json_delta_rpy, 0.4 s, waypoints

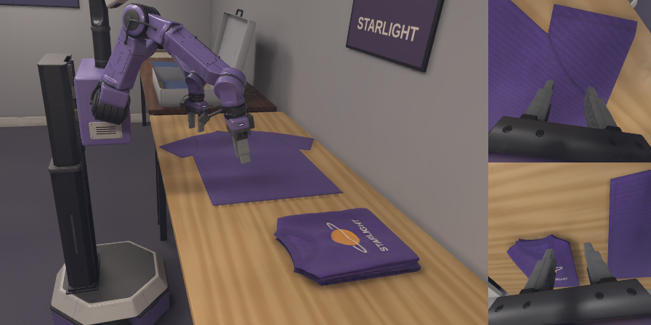R 433 -532 1035, 20 -10 -97, 3 100 -9, 46. L 408 86 899, 0 0 -100, -52 86 0, 50. Base. Camera 118 -1516 1494, 28 86 -42, 96 -28 6

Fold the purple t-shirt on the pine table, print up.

{"right": {"position": {"x": -6.8, "y": 42.1, "z": -54.5}, "rotation": {"roll": -0.6, "pitch": 4.4, "yaw": 27.2}}, "left": {"position": {"x": -33.7, "y": 3.7, "z": -14.8}, "rotation": {"roll": -0.4, "pitch": 0.2, "yaw": 17.7}}, "base": {"forward": -0.1, "left": 0.0, "turn_left": 0.0}}
